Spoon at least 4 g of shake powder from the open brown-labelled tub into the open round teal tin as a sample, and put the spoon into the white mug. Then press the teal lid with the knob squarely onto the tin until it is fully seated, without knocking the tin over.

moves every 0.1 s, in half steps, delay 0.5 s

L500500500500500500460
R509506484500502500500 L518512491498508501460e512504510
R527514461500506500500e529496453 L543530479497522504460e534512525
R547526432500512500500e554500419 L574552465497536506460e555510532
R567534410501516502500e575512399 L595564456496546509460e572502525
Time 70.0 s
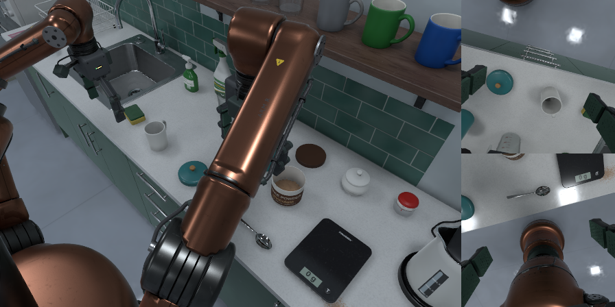C547 R508626369500600500570500428138e483604297 L409643431500600500430500572138e332619411

R576540396501518502500e584524390 L605572451494552510460e583492515
R576538392500518500500e585536391 L606574448494554510460e591488508
R574538393500518500500e583546397 L606576448494554510460e599488506
R574540393500518500500e577552402 L609576449496554509460e606492503
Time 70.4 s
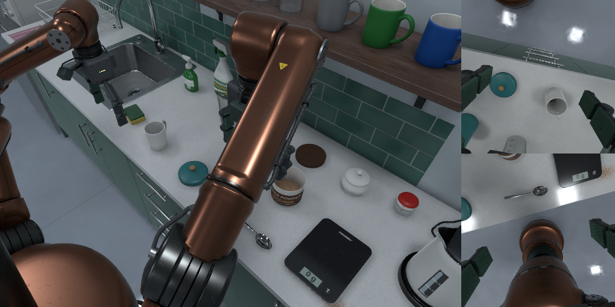C547 R509628366500600500568500427138e484603294 L412646430499600499435500576123e334619412

R576540392500518500500 L610576451496554509460e613496499
R578540391498520501500 L610576448498554508460e616498493
R576540392498520501500 L609576449498552508464e620498483
R574540393498520501500 L609576449500552509500e625504479
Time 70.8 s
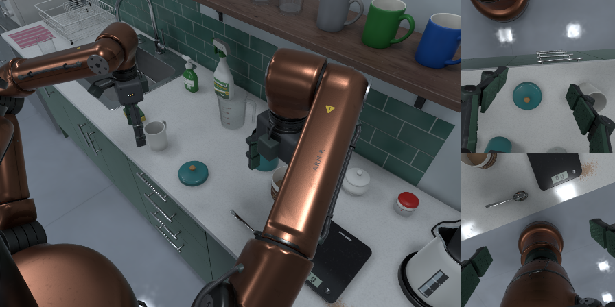C547 R522634349500600501561500420138e498606276 L430658422492600497461499592087e348619416

R570538402497516499500e526542425 L610576451500552509500e628514477
R562534412497514499500e524542439 L611576450503554510500e631524473
R542524439498510501500 L610576448502554508500e629532470
R522512468500506500500 L609576449505554509500e628538464
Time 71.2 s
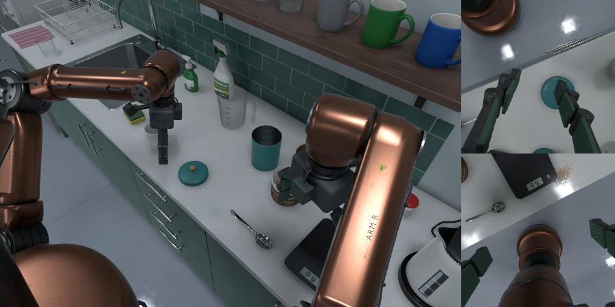C547 R536641331500600501551501414138e509614259 L449671413485599499492500600051e367617416

R507502487 L609574449504554507500e624542457
L609574449506554508500e622548449
L609574449506552506500e618554444
L608574447506552508500e612560438
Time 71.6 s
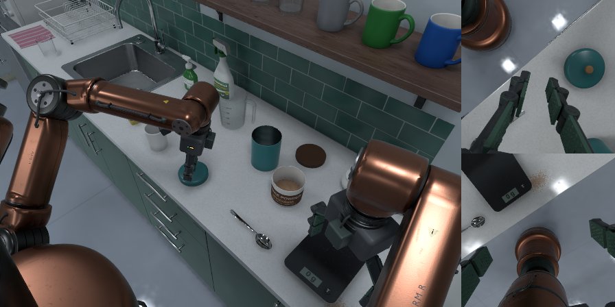C547 R548648315500600500543500410138e513621246 L468684405479598505523500597028e390619412

L602570450507550505500e601556435
L595564454507546505500e590558434
L572548466507534501500e562544451
L542526482504520500500e536526470
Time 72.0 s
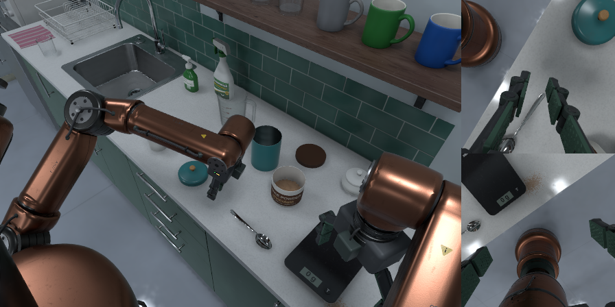C547 R549649312500600501541501409138e515623243 L486697396476596514552501586028e412626405

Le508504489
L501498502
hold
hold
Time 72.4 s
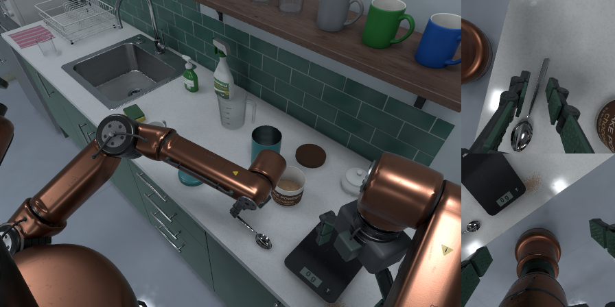C547 R549649312500600501541501409138e515623243 L501707389476594523572501570028e430637395

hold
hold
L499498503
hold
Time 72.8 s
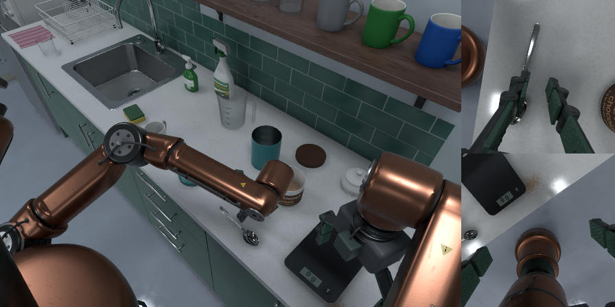C547 R549648312500600501541501409138e515623243 L507711387478594526578500563028e435640391

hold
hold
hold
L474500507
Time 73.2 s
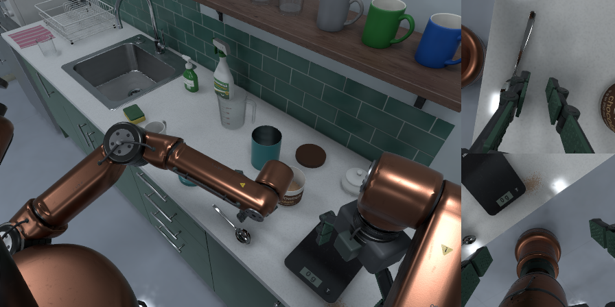C547 R549649312500600501541501409138e515623243 L507711387478594527578500563028e435640391

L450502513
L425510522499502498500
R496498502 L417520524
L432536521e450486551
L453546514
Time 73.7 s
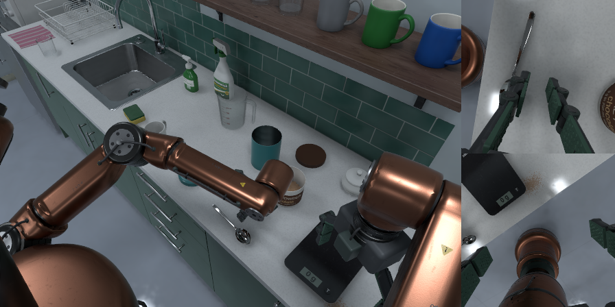C547 R549649312500600501541501409138e515623243 L507711387478594527577500563028e435640391

L476546506
L489538501
L496524500
hold
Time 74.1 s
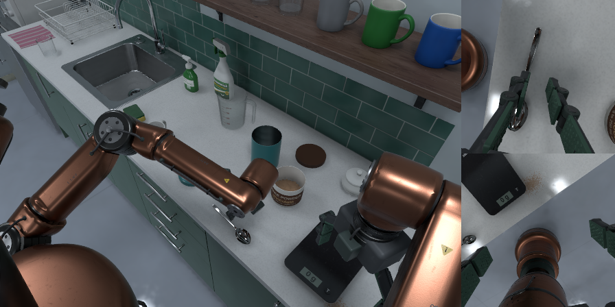C547 R549649312500600501541501409138e515623243 L497712390479594527578499562028e426636399

L500502500
L500500500500500500472
hold
hold
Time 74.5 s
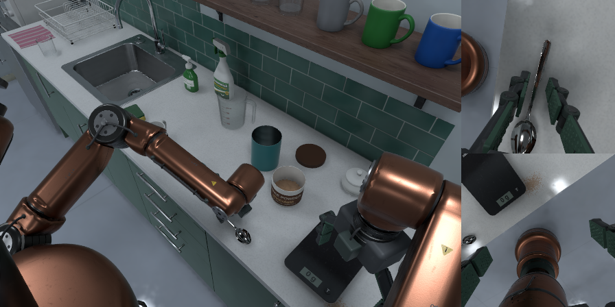C547 R549649312500600501541501409138e515623243 L491720391479594527578500562028e423636404

hold
hold
hold
hold
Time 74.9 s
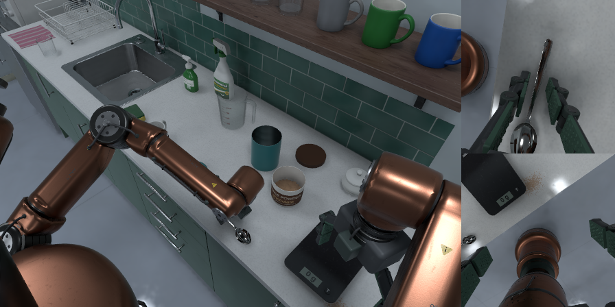C547 R549649312500600501541501409138e515623243 L491721391479594526578500563028e423637404

hold
hold
hold
L503474501504504503500
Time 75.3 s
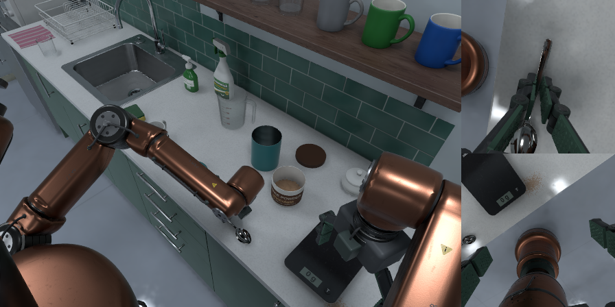C547 R549649312500600501541501409138e515623243 L491721391479594526578500563009e423637404

L509446504506508503500
L521410509511518508500e507470462
L532392517515528510500e515470451
L548384526520542512500e519470442
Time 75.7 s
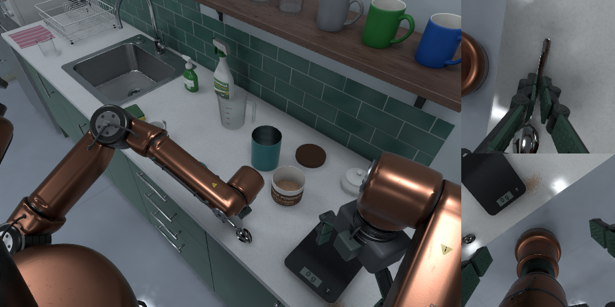C547 R549649312500600501541501409138e515623243 L491721391479594526578500562008e423637404

L562384535524550510500e523478445
L574390545528558510500e522484448
L581396550530562509500e518488454
L588408555535564506500e514492463
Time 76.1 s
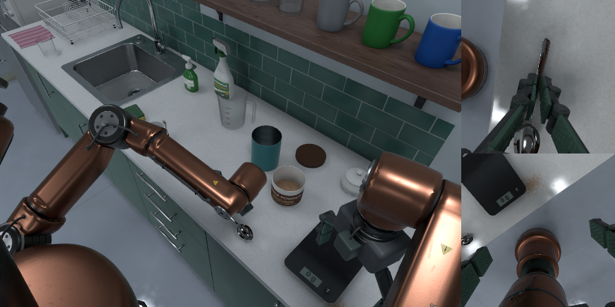C547 R549649312500600500541500409138e515623243 L492714392478593530581500559008e424635402

L595420558538564503500e509494475
L599434563545562499500e508498485
L603446565550560496500e502500495
L606456568554556491500e504506503
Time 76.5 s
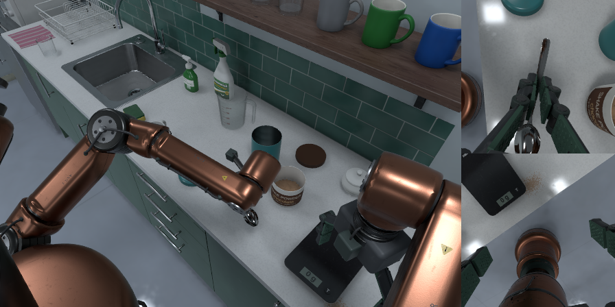C547 R549649312500600500541500409138e515623243 L502695398482587546593500536008e427631393

L608466567557552488500e503512510
L608476571559546482500e505522518
L605484569557542479500e510530522
L592494562551536477500e510534524
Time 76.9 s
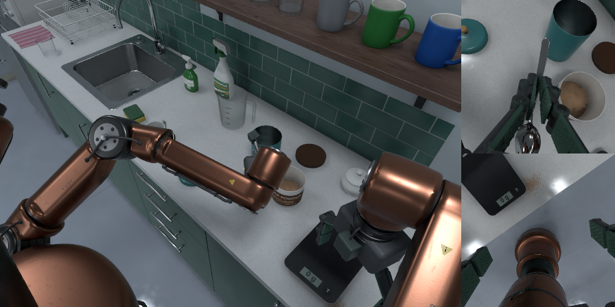C547 R549649312500600500541500409138e515623243 L515682406497577563600501504008e430630387

L576500548542530480500
L547504529526520486500
hold
L506502503
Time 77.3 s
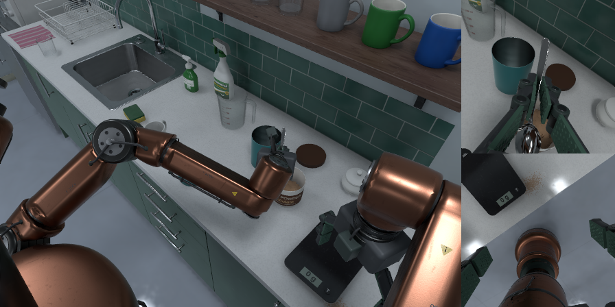C547 R549649312500600501541501409138e515623243 L535674419525550583596501471007e432632387

hold
hold
hold
L498500501
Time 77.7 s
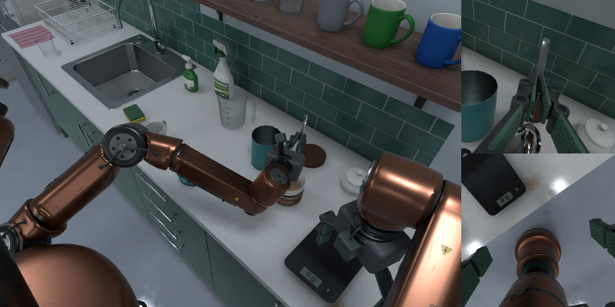C547 R549649312500600501541501409138e515623243 L549673428543524587589500455007e434638390

L503502496506504506500
L515508490513508516500
L523520479522514524500
L525534471530516527500
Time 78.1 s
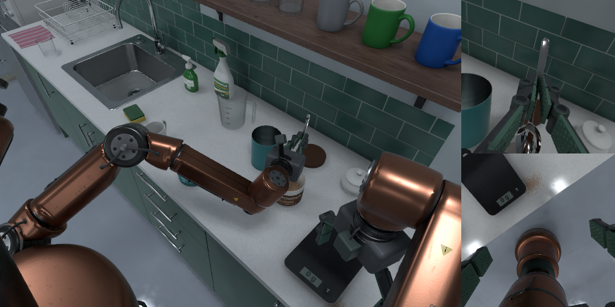C547 R549649312500600501541501409138e515623243 L550673429545523586588500453007e434639391

L517550468532516522500
L506566472527512513500
L497576481520508503500
L493578488511504499500e518534500
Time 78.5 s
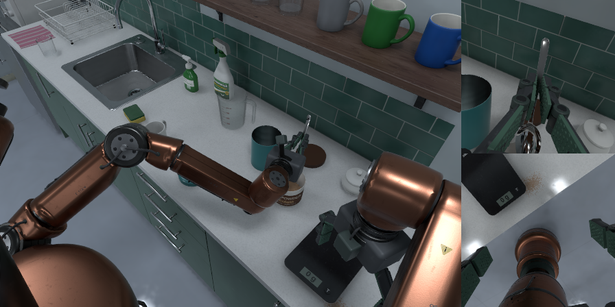C547 R549649312500600501541501409138e515623243 L550674428546522586588504452007e434639390

L487570489508502494500e516532500
L484558486508500489500e516530496
L474546482510500488500
L469536476510500488500
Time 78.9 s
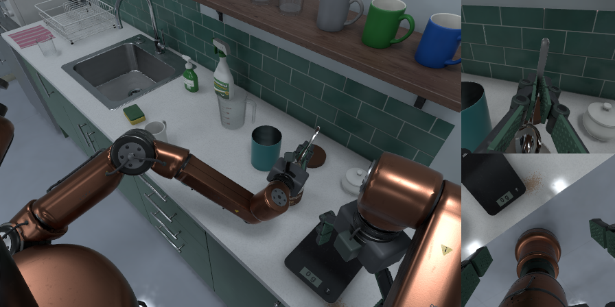C547 R549649312500600501541501409138e515623243 L554681423551514585581524447007e438642387

L471526479504498495500
L479518486493498508500
L490512494484498520500
L495512498478500527500
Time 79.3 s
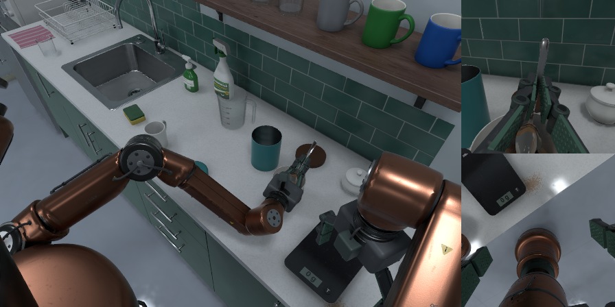C547 R549649312500600501541501409138e515623243 L552693421553507585581525447007e441648388

L497514499477500528500
L500514500476500531500
L503506501477500528500
L506494503481500524500
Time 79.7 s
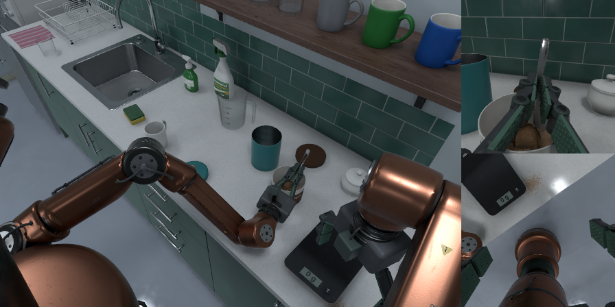C547 R549649312500600501541501409138e515623243 L548699418553503585582524448007e442650388

L508480507484500520500e492478493
L512474510484502520500
L516476514479500525500
L520486516476500531500
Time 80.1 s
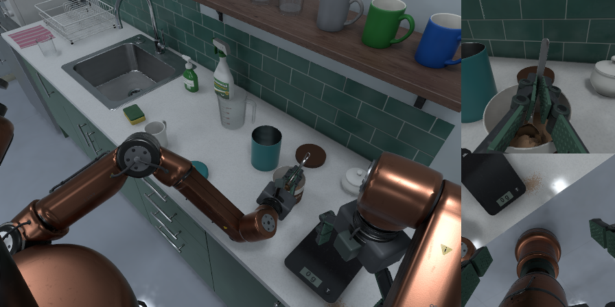C547 R549649312500600501541501409138e515623243 L547701418550522583578530445007e439646389

L523488517473500535500
L523482517473500535500
L518462513477502528500
L512438510485502519500
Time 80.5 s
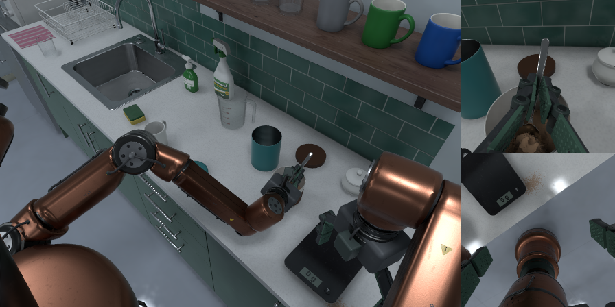C547 R549649312500600501541501409138e515623243 L549700419546538580573534441007e438643389

L506418511
L503408519499506503500
L497412533501512502500e488472502
L492424552499518503500
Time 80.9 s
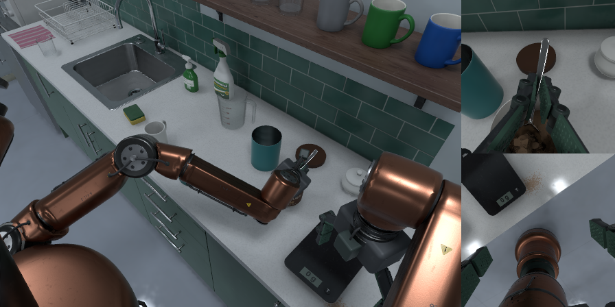C547 R549649312500600500541500409138e515623243 L553697422537557573567538436007e440645386

L486448567497524504500
L482474577497528504500
L482494582497532504500
L481504583497534504500
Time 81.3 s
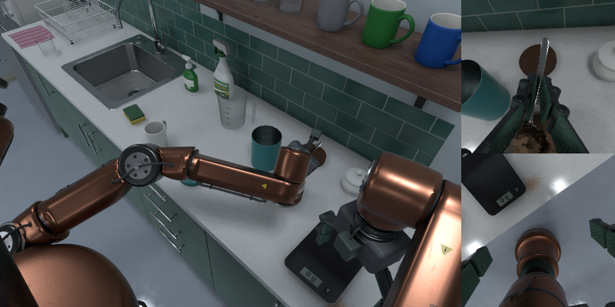C547 R549649312500600501541501409138e515623243 L554686424533565568562539432007e443647381

L480506581496532505500
L477504580497532506500e455504565
L478506578498530505500e459506556
L479504572500530504500
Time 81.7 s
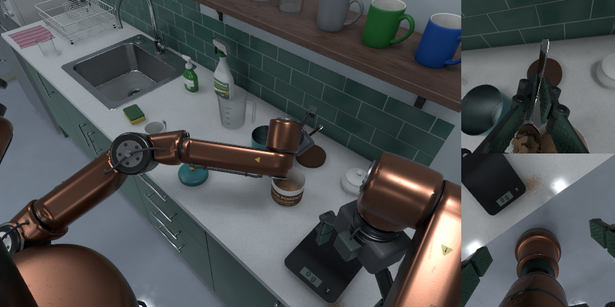C547 R549649312500600501541501409138e515623243 L553675434539567563553540425007e437642388

L482504555499522503500
L487502532
hold
hold
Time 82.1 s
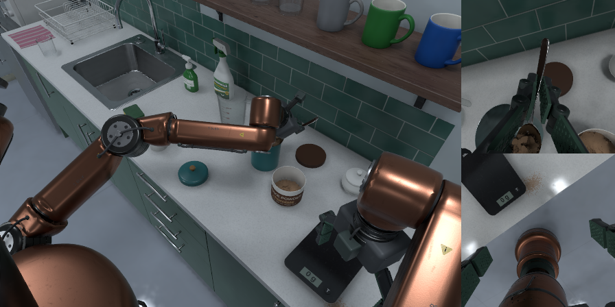C547 R549649312500600501541501409138e515623243 L550676447549569553536540416007e429642402

L500498500501500502500
hold
hold
hold
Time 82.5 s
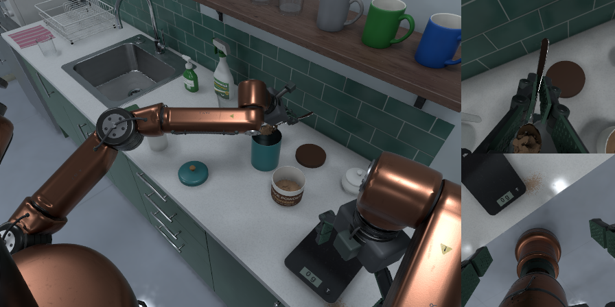C547 R549649313500600501541501409138e515623243 L546677458555570546523540411007e423643409

L493490499503500485500
L485482497506500469500
L475476495508500455500
L468476492507502449500
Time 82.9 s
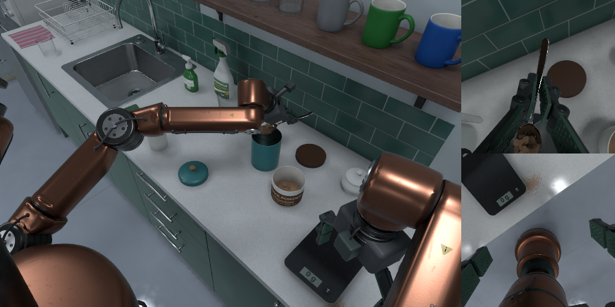C547 R549649312500600501541501409138e515623243 L546677458554571546523540411008e424643409

L468478490506504447500
L467482488507504449500
L464484488508504448500
L462486488510502447500
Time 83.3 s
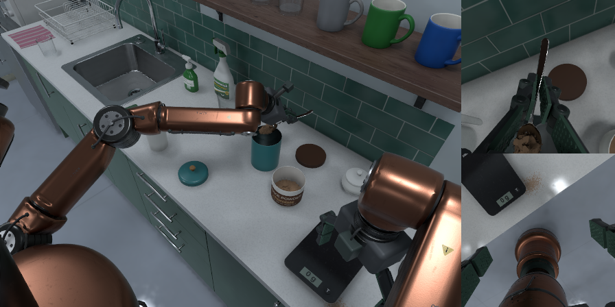C547 R550649312500600501541501409138e515623243 L546676458556568547524541412008e419642412

L460488489509502445500
L459488490511502444500
L457492491511502444500
L455494492511500444500
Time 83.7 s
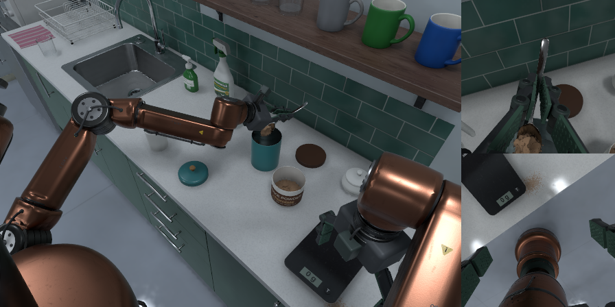C547 R549649312500600501541501409138e515623243 L541672457575544550537536414008e402641424

L458498493510500447500
L460500494509500452500
L473502496507500467500
hold
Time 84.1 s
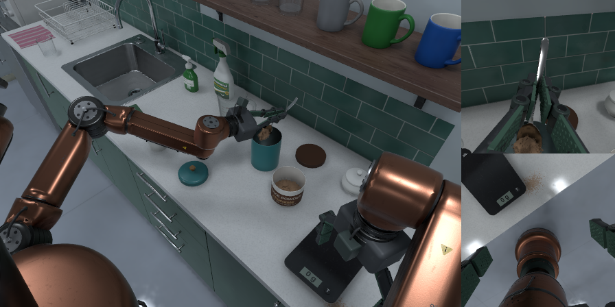C547 R549649312500600501541501409138e515623243 L534670455584517551546528416008e391655435

hold
hold
hold
hold
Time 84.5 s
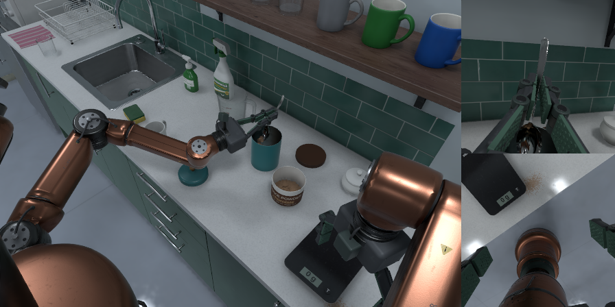C547 R549649312500600501541501409138e515623243 L527670453585488552553518417008e386673441

L499472503499500503500
L494446506497498504500
L463432515496496509500
L426444523493494513500e425436504
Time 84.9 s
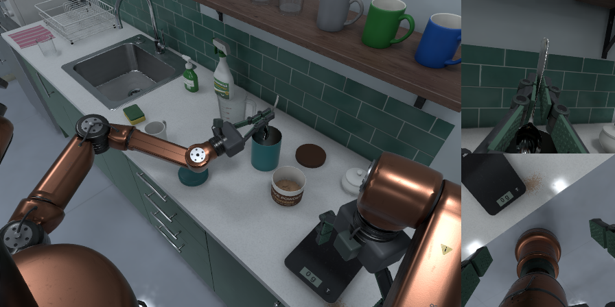C547 R549649312500600501541501409138e515623243 L525670453584481551554515417007e385677441

L390464536493494513500e388446507
L374480540494496510500e371458505
L368492541495496507500e364472500
L365496540495496507500e364478491
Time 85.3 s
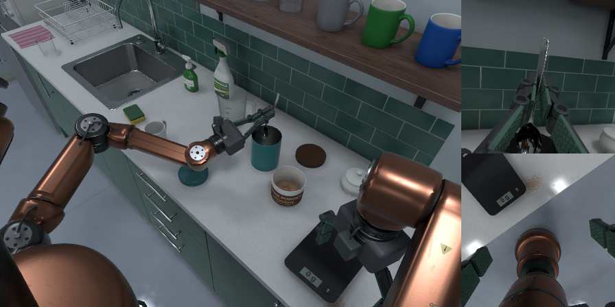C547 R549649313500600500541500409138e515623243 L525667454584481552554516417007e385675441

L365500540493496508500e360482484
L363504541493496508500e357482474
L363508541493496508500
L366514542493496508500
